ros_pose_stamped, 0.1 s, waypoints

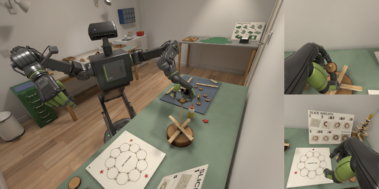R 520 -299 378, 1 43 -90, 100 -1 1, 18, tips 15 23 124, 15 70 125, 6 43 75, -10 40 66, -21 39 60. L 655 159 257, 33 -32 -89, -71 -71 -1, 16, tips 17 -24 106, 18 -66 108, 6 -43 71, -10 -40 63, -22 -40 57. Base. Camera 1044 -236 671, -76 35 -55, 47 88 -9
right_pose: {position: {x: 0.5204, y: -0.2993, z: 0.3780}, orientation: {x: -0.691, y: -0.689, z: -0.160, w: 0.151}}
right_gripper: {position: 0.0182}
right_thumb: {thumb_x: 0.0149, thumb_y: 0.0235, thumb_z: 0.1241}
right_index: {index_x: 0.0153, index_y: 0.0699, index_z: 0.1253}
right_middle: {middle_x: 0.0062, middle_y: 0.0435, middle_z: 0.0747}
right_ring: {ring_x: -0.0096, ring_y: 0.0401, ring_z: 0.0660}
right_little: {little_x: -0.0212, little_y: 0.0393, little_z: 0.0596}
left_pose: {position: {x: 0.6552, y: 0.1590, z: 0.2569}, orientation: {x: 0.898, y: -0.374, z: 0.218, w: 0.086}}
left_gripper: {position: 0.0155}
left_thumb: {thumb_x: 0.0171, thumb_y: -0.0241, thumb_z: 0.1060}
left_index: {index_x: 0.0176, index_y: -0.0659, index_z: 0.1076}
left_middle: {middle_x: 0.0061, middle_y: -0.0434, middle_z: 0.0713}
left_ring: {ring_x: -0.0095, ring_y: -0.0403, ring_z: 0.0631}
left_little: {little_x: -0.0216, little_y: -0.0400, little_z: 0.0570}
base: {forward: 0.0000, left: 0.0000, turn_left: 0.000}

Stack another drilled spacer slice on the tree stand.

right_pose: {position: {x: 0.5209, y: -0.2987, z: 0.3778}, orientation: {x: -0.688, y: -0.690, z: -0.163, w: 0.152}}
right_gripper: {position: 0.0179}
right_thumb: {thumb_x: 0.0148, thumb_y: 0.0237, thumb_z: 0.1244}
right_index: {index_x: 0.0151, index_y: 0.0701, index_z: 0.1253}
right_middle: {middle_x: 0.0060, middle_y: 0.0434, middle_z: 0.0740}
right_ring: {ring_x: -0.0098, ring_y: 0.0399, ring_z: 0.0659}
right_little: {little_x: -0.0215, little_y: 0.0394, little_z: 0.0597}
left_pose: {position: {x: 0.6552, y: 0.1588, z: 0.2360}, orientation: {x: 0.897, y: -0.374, z: 0.218, w: 0.087}}
left_gripper: {position: 0.0153}
left_thumb: {thumb_x: 0.0169, thumb_y: -0.0238, thumb_z: 0.1059}
left_index: {index_x: 0.0180, index_y: -0.0643, index_z: 0.1076}
left_middle: {middle_x: 0.0060, middle_y: -0.0434, middle_z: 0.0717}
left_ring: {ring_x: -0.0096, ring_y: -0.0403, ring_z: 0.0636}
left_little: {little_x: -0.0214, little_y: -0.0400, little_z: 0.0569}
base: {forward: -0.0001, left: 0.0002, turn_left: 0.000}
